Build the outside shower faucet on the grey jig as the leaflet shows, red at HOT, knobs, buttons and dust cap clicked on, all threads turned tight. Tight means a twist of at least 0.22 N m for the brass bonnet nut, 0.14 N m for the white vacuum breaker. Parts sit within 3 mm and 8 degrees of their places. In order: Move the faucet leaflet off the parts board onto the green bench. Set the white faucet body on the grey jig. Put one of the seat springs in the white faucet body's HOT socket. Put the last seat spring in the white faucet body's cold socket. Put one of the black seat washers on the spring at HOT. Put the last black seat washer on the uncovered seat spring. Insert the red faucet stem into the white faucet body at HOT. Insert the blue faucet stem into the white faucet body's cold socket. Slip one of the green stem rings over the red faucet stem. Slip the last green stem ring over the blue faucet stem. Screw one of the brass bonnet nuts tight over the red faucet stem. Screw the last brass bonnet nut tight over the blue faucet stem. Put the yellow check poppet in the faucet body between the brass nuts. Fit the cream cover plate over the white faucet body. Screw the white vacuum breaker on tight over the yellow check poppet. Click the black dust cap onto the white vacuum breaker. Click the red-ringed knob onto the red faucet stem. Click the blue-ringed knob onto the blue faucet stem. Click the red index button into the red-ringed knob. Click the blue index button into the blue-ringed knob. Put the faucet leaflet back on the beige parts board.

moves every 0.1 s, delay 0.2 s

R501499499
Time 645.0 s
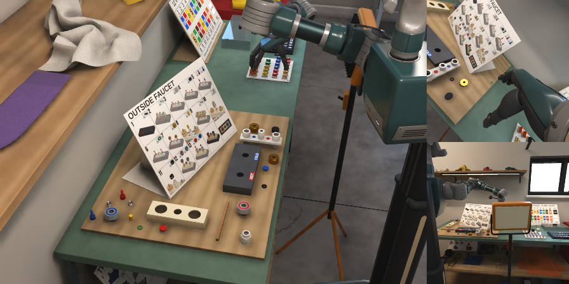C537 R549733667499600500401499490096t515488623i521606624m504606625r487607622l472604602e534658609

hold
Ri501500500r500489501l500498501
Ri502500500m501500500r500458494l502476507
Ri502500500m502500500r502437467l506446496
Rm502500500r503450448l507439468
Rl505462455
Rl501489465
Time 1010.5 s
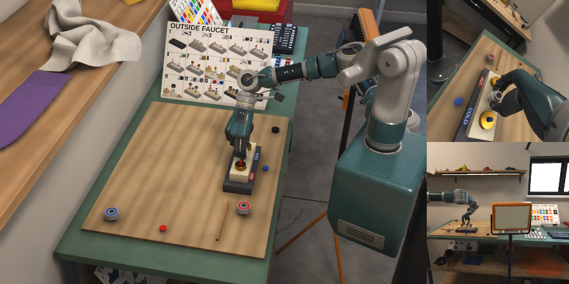C537 R522761584501600499446500416021t515527624i524563625m506563625r490544555l478542551e611687593

R501501498501521501500t501504499i500498499m500498499
R501501497501509501500t500499500i500501500m500501500
R501501497501497501500t500498500i500501500
R501501497500487500500t501498500i500502500m500501500
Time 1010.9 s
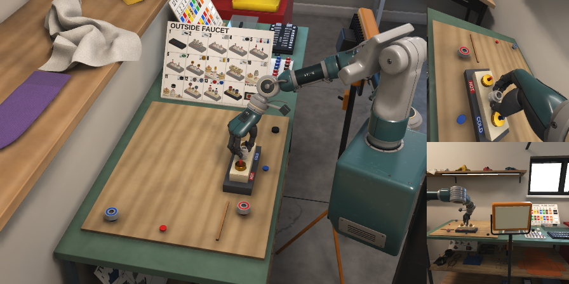C537 R522761584499600499415499447022t515527624i524564625m506564625r490544555l478542551e618684593

R501501498500469499500t501498500i500502500m500502500
R501500498500452499500i500502500
R500498498500443500500
R500498498500441500500
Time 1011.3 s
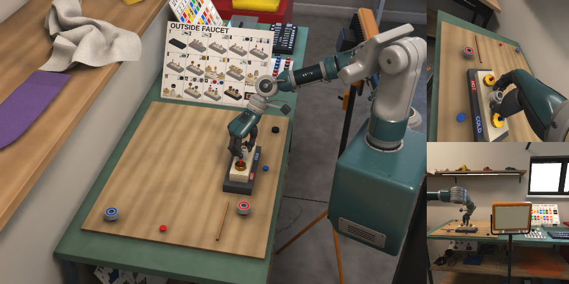C537 R523762584500600500433500426027t515524624i524566625m506567625r490544555l478542551e610687593

R500498498500441499500i500501500m500502500r500499502l500499501
R501498498500441499500t500501500i500502500r500496504l501498505
R501498498500441499500r500499505l500499504e450499488
R501498499500441499500r500499503l500499503
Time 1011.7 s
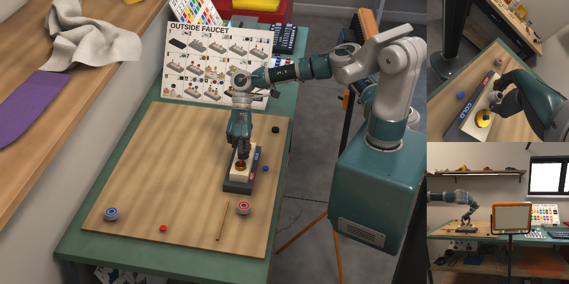C537 R522762584499600500508500400029t515523624i524567625m506568625r490543557l478541551e590689591

R500498499501441499500r500500502l500500502
R501499499501441499500t499501500r500500502
R501498499501441499500t499502500r500500502l501500502
R501498500501441499500r500500502
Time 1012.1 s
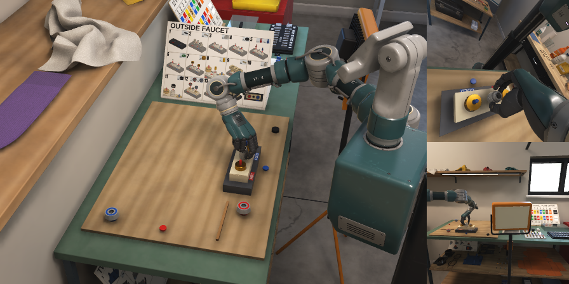C537 R523762583499600500578500437030t516523624i524569625m506569625r490541561l478540556e576688586

R501498500501441499500e492485496
R501499500501441499500
R501499500501441500500
R500499500500441500500
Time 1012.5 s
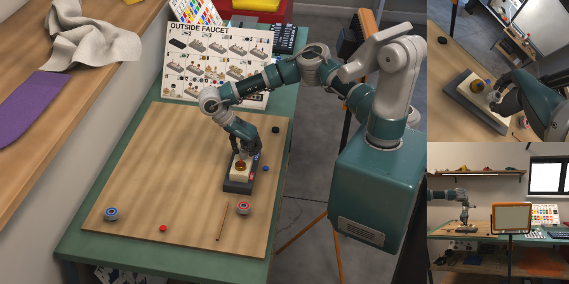C537 R523762584500600500599500514030t515524625i524569625m506569625r490541563l479540557e573683585

R500499500500441500500
R500499500500441500500e524483507
R500499499500441500500
R500499499500442500500e544499512
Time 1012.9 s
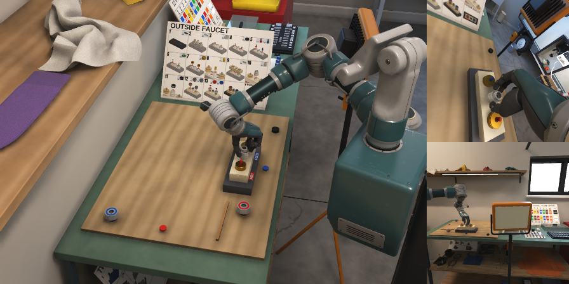C537 R523762584500600500557500582030t515524625i524569625m506569625r490541563l479540557e580677588

R500500498500442500500e553511513
R500500499500442500500e560514511
R499499499500441500500e561513506
R499499498499442500500t500500499r500500501l500500501e561513502
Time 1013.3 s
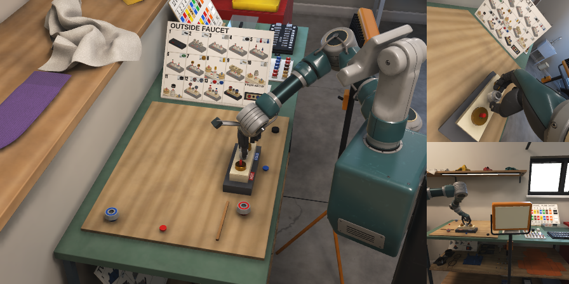C537 R523762584500600500480500598029t515524624i524569625m506569625r490541563l479540557e599678592

R499499498499450501500t500499500e552513499
R499499499500460501500t500503500i500499500m501498500r500499503l500499502
R499499499500476501500i500496500m501495500
R499499499500489501500t500505500l500500501
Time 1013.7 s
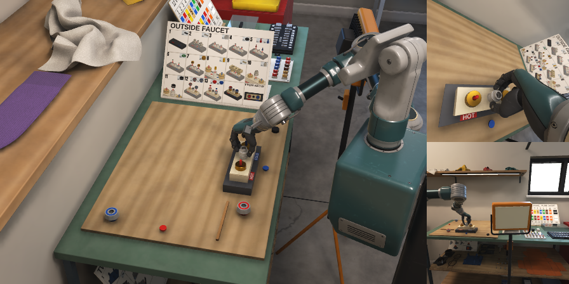C537 R523761584501600501416500554029t515525624i524569625m506568625r490541565l479539559e618682592

R500499499499497501500t500499500i500496500m500495500
Ri500496500m499500500
hold
Rt500506499i499500500m500498499
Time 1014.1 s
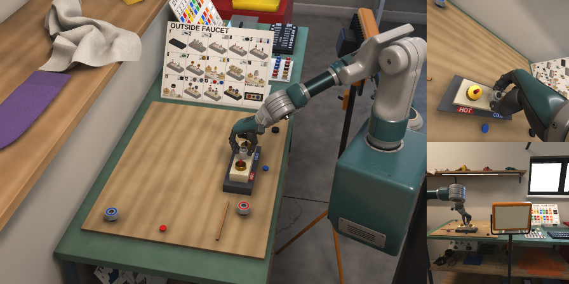C537 R522761584500600500411499545025t515525625i524565625m507564626r490540566l479539559e620682592

Rt501512497i499498499m500494498r500500498l500500498
R500500498500505500500t500510498m500495499r500500497l501500497
R500499499501513500500t500509498i500496499
R500499499501527500500t500510498m500495498r500500497l501501497
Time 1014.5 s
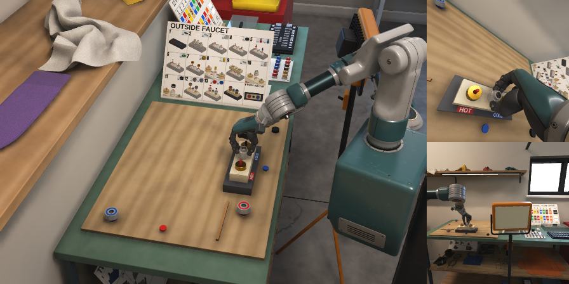C537 R523761584499600500412499547022t515527624i523564625m506563625r490540565l479539558e620682592

R501499499500543500500t501512498i499495499m500494498r500500497
R501499499500554501500t502512497l500500498
R501499499501558501500t502513496i499494498m500493497r500500497l500500498
R501499499501559500500t502515496i499493498m499492497l500500498e445505496
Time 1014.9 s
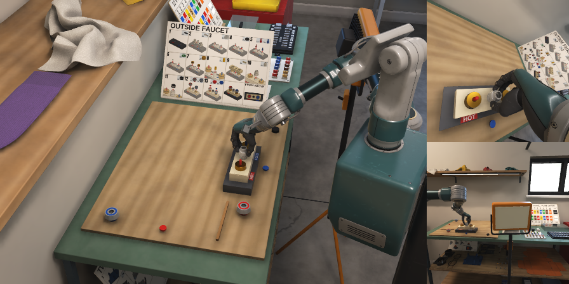C537 R523761584499600499447500585022t514527624i524564625m506563625r491540561l479540555e609684593

R501498498501559500500t503517495r500500497l500501498
R501498498501559500500i499493498r499501498l500501498
R501499498500559499500e458507490
R501499497500558499500r500501499l500501499
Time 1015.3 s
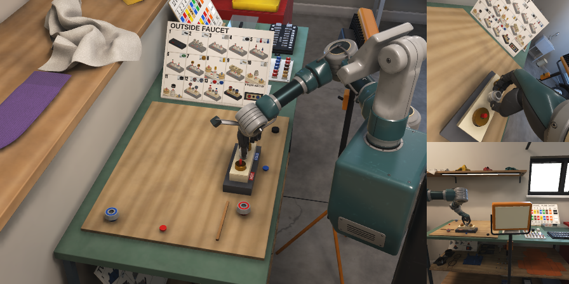C537 R523762584498600500525500597021t515528624i524564625m506563625r490540558l479541552e590687591

R501498498500558500500
R502499498500559500500r500501499l500501499
R501499498500559500500
R500499498501558500500e480478493
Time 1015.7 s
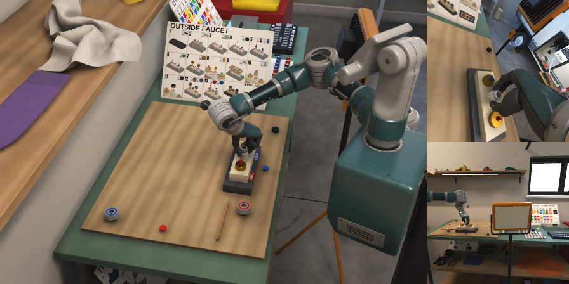C537 R523762584499600500588501548021t515528624i524564625m505563625r490541557l478542551e578691587

R500499498501558501500t502516496r499502499e484470495
R500498498501559501500
R501500497500558501500
R501500499500558501500
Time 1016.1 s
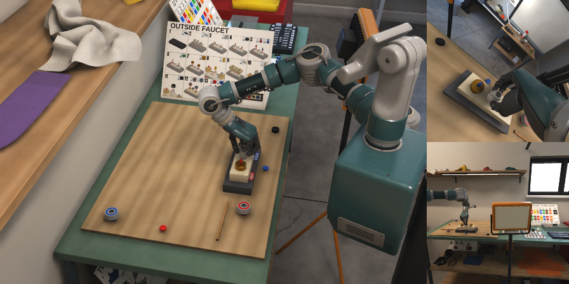C537 R523762583500600501595501469021t515528624i524564625m505563625r490543556l478542551e574686585

R501500498500558501500
R500500498500558501500
R500500498501558501500
R500500498501558501500
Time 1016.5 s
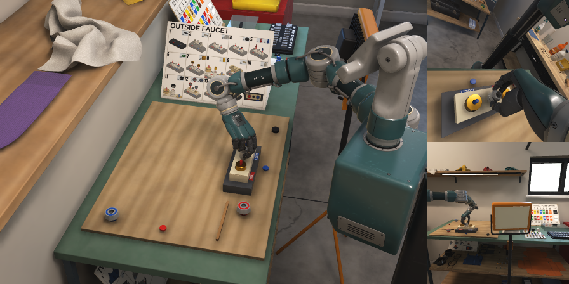C537 R522762584500600500543500410021t514527624i524564625m505563625r489543556l478542551e584689589

R500500498501558501500
R500500498501558501500
R501501498501559501500
R501500498501553502500
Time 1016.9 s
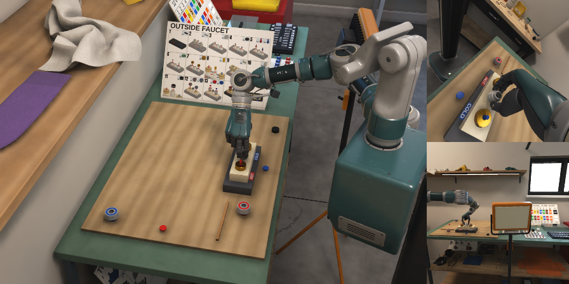C537 R522761584501600500465501406021t514527624i524563625m505563625r489543556l478542551e603689593

R501500498501543502500
R500500497501529501500t502508498i499496499m500496498
R500500497501515501500t501500500i500499500m500499500
R500500497501502501500t500499500i500501500m500501500
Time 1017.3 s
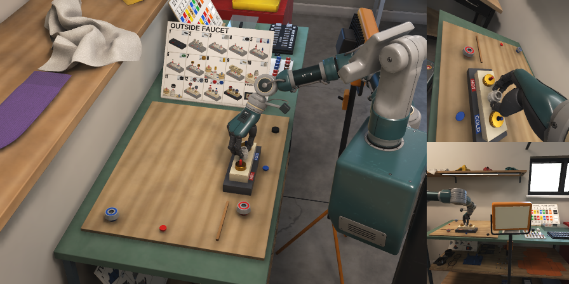C537 R522761584500600500417500444021t514527624i524563625m505563625r489543556l478542551e618687593

R501500497501492500500t501499500i500502500m500502500
R501500498500478500500t501499500i500503500m500503500e484501502
R501500498500460500500t501498500i500503500m500503500
R500499498500447500500i500503500
